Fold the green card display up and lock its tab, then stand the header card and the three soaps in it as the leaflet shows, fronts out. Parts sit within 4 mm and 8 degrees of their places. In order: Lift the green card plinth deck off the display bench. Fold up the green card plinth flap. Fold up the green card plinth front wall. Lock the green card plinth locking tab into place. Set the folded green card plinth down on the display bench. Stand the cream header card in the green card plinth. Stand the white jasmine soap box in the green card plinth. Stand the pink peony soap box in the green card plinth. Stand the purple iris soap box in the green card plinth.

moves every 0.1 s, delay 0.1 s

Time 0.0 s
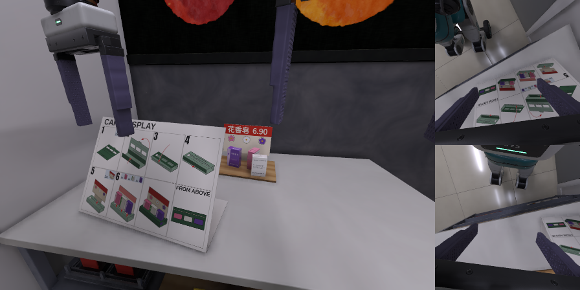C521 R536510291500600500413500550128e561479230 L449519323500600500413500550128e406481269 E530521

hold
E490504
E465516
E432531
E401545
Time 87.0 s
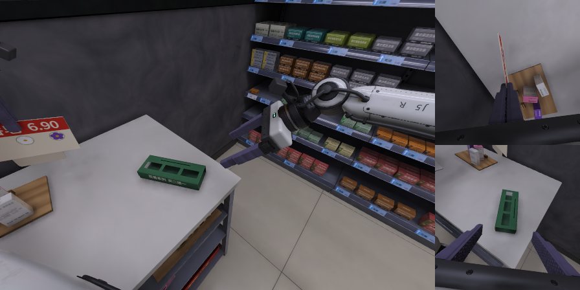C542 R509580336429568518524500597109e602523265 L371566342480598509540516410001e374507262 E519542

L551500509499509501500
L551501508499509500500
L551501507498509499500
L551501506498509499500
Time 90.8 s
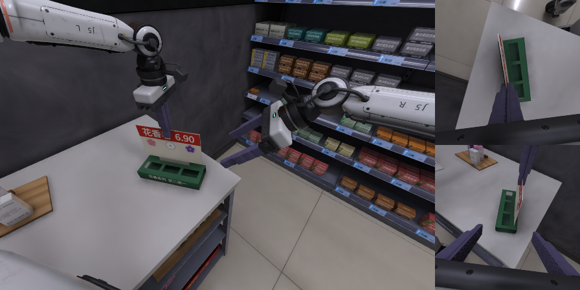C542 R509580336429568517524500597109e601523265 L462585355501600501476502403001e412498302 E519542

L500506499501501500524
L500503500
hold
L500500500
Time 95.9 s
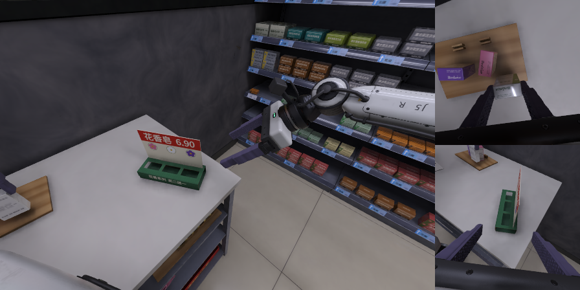C542 R509581336429568517524500597109e601523265 L358596308501600502586498550057e374500239 E519542

L526484507503532498500
L527486507503532499500
L528487507503532500500
L528487508503533500500
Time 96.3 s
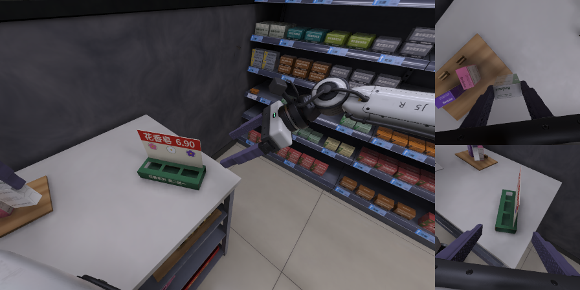C542 R509581336429568517524500597109e601523265 L369589311503600505600496503057e373502236 E519542

L528488508503533500500
L529490508503532500500
L530491508504532500500
L530491509504532500500
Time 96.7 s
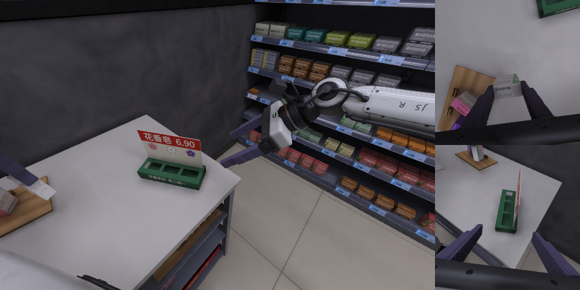C542 R509581336429568517524500597109e601523265 L382584315506600508589498454057e372504236 E519542

L530492509504532501500
L530493509504532502500
L530493510504532502500
L531494510504532501500e495515516
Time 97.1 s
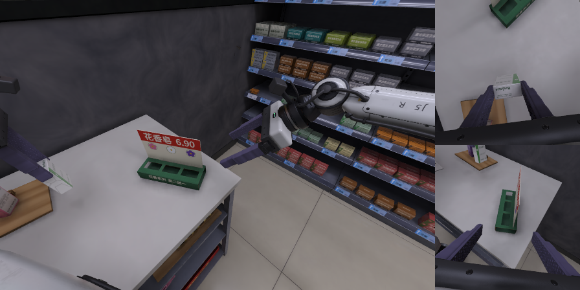C542 R509581336429568517524500597109e601523265 L395581319508599510556504417057e370508240 E519542

L531496510504532502500e495518519
L531496510504532502500e497516522
L531497511504532502500
L531498511504532503500
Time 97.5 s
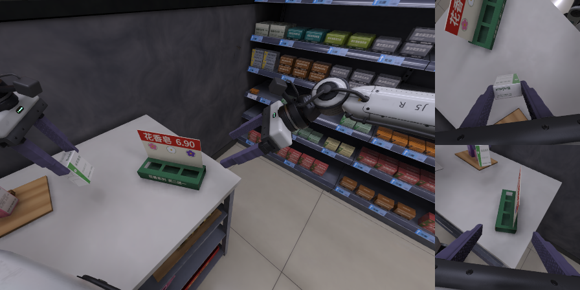C542 R509580336429568518524500597109e601523265 L409579324510599512510511401057e369516250 E519542

L531499511505532503500
L532499511505531503500
L532500511504531503500
L531502512504532503500
